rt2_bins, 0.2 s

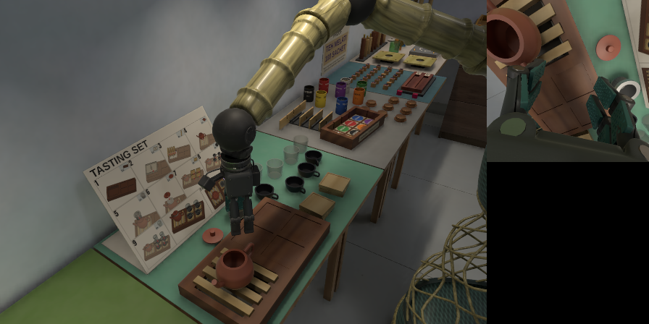R 802 193 887, 1 0 -100, 32 -95 0, 72. Camera 679 811 1460, 14 -82 -56, -99 -14 -4

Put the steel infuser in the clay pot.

0 131 91 122 127 128 71 92
